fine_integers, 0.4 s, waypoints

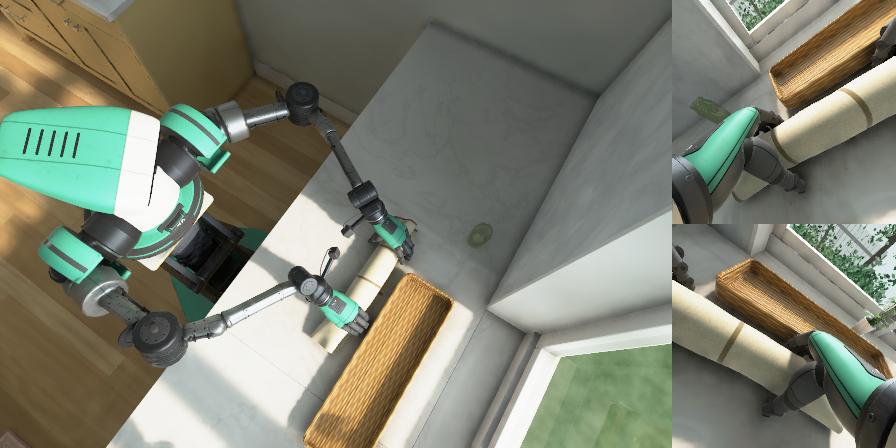R 620 78 932, 5 10 -99, 100 -3 4, 94, tips 15 -8 124, 21 101 125, 4 102 125, -12 102 121, -28 101 104. L 622 281 934, 6 -10 -99, -100 1 -6, 94, tips 15 8 124, 21 -101 125, 4 -101 125, -13 -101 121, -28 -100 105. Base. Camera 715 -87 2082, -21 29 -93, 83 55 -2
61990,7790,93250,-22253,-21570,-1557,9408,1516,-778,12391,2095,10094,12523,423,10165,12520,-1249,10184,12128,-2785,10082,10424,62208,28086,93357,21827,-22062,1768,9446,1477,811,12408,2095,-10140,12538,377,-10130,12527,-1281,-10144,12126,-2777,-9976,10478,0,0,0

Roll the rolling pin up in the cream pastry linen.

62007,7771,93450,-22254,-21567,-1568,8536,1517,-77,12392,2095,9494,12523,423,9565,12520,-1249,9584,12128,-2785,9681,10624,62333,27943,93605,21834,-22063,1782,8577,1477,111,12408,2096,-9540,12538,377,-9530,12527,-1281,-9444,12126,-2777,-9476,10678,-1,2,0
